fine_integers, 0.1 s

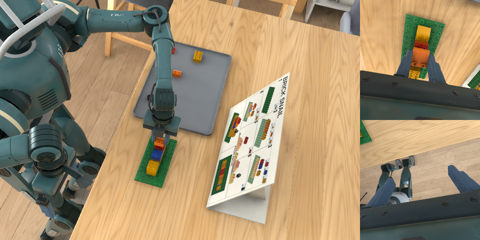R 325 -354 326, 0 0 -100, 0 -100 0, 110. L 464 13 83, -1 -1 -100, 100 1 -1, 31. Base. Camera 645 -718 1241, -10 58 -81, 96 28 8
32513,-35390,32570,-31415,0,0,11000,46432,1314,8311,22034,22345,-166,3074,0,0,0

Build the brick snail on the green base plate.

32498,-35410,32563,-31414,0,-3,11000,46418,1317,8001,22059,22345,-146,28,-15,6,0
